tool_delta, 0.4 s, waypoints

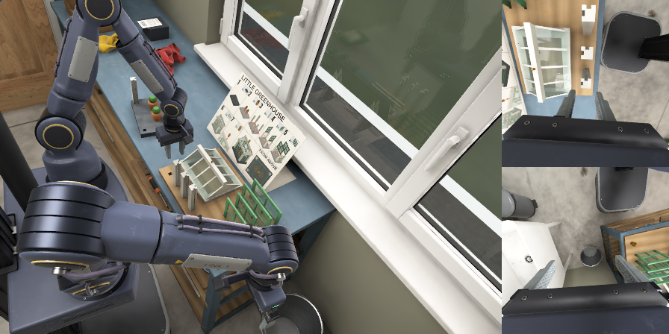R 123 739 259, 0 100 0, -42 0 91, 110. L -120 897 792, 0 100 0, -86 0 -51, 36. Base. Camera 1845, 12 76 64, 99 -16 0

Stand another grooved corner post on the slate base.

R500500500 L517500509500500494500 B500500500
